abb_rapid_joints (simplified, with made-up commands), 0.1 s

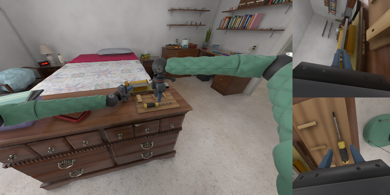R joints 104 45 -100 118 98 -85 -25, 663 -137 80, 0 0 -100, -99 -12 0, 54. L joints 81 47 -97 116 -23 -34 16, 833 44 69, 80 -59 -3, -5 -1 -100, 8. Torso joints 450. Base. Head -6 35. Camera 143 -9 462, 81 -8 -58, -10 -100 0
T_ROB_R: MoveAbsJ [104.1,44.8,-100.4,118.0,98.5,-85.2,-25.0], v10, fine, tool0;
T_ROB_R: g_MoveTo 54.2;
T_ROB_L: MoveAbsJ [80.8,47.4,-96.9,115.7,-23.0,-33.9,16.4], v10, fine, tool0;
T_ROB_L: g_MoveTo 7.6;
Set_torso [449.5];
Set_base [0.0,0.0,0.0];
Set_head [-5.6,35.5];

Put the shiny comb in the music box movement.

T_ROB_L: MoveAbsJ [80.4,47.4,-96.6,115.7,-23.5,-34.0,16.6], v20, fine, tool0;
T_ROB_L: g_MoveTo 0.0;
